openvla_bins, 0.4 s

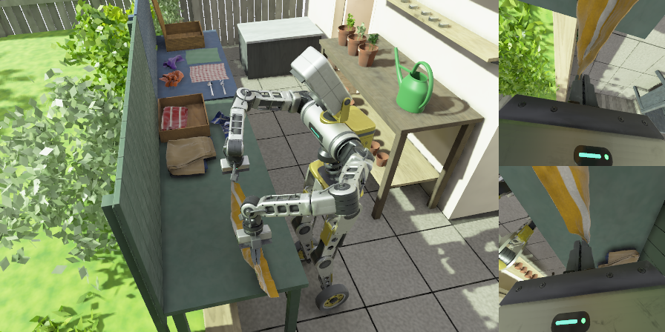R -62 51 1518, -4 57 82, -98 15 -15, 2. L 23 325 1223, 8 93 37, 98 -14 15, 2. Base. Camera 2112, -3 -75 -66

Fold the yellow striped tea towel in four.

108 145 137 126 124 133 0 108 145 137 126 124 134 0 128 128 128
